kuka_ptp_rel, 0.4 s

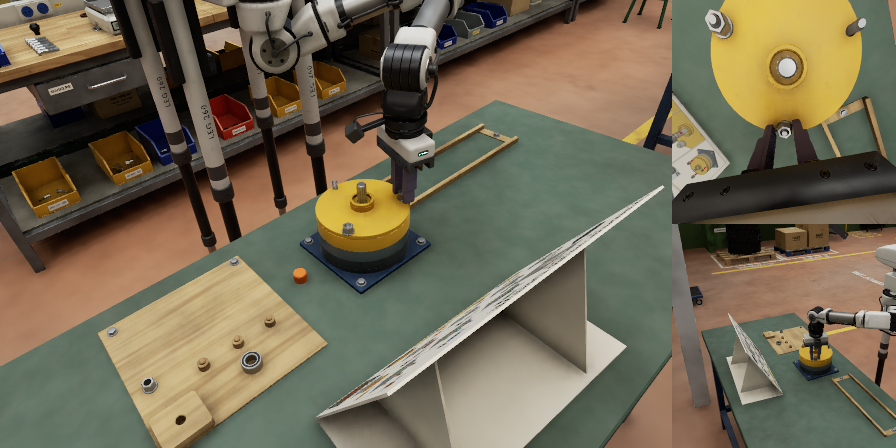R joints -56 108 92 120 75 80 -136, 657 -37 110, 0 0 -100, -96 27 0, 24. Torso joints 650. Base. Camera 1119 -533 591, -63 46 -63, 64 76 -8

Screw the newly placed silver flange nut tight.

PTP_REL {A1 0.08, A2 0.20, A3 0.04, A4 0.13, A5 0.05, A6 0.02, A7 -0.73}
GRIP(7.1)
